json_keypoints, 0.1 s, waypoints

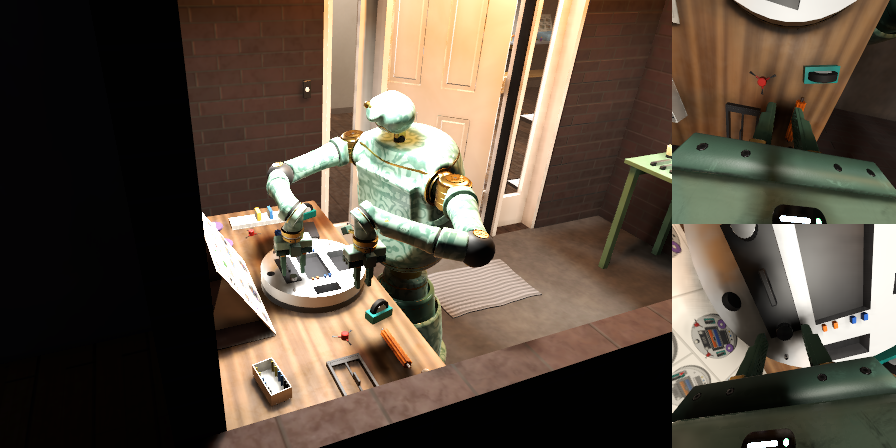R 517 2 109, 0 0 -100, -94 35 0, 48. L 442 253 179, 0 0 -100, -97 25 0, 24. Base. Camera 1227 1141 1022, -53 -69 -49, -80 60 3
{"right": {"points": [516.9, 2.9, 229.4, 548.4, -9.3, 109.4, 485.1, 14.2, 109.4]}, "left": {"points": [442.4, 252.3, 298.7, 421.1, 258.3, 178.8, 463.5, 247.1, 178.7]}, "base": [0.0, 0.0, 0.000]}

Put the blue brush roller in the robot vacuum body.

{"right": {"points": [498.9, -30.9, 253.1, 530.2, -43.1, 133.1, 466.7, -20.1, 133.2]}, "left": {"points": [442.7, 252.2, 298.7, 420.9, 258.1, 178.9, 463.3, 247.1, 178.6]}, "base": [-0.1, -0.2, 0.000]}
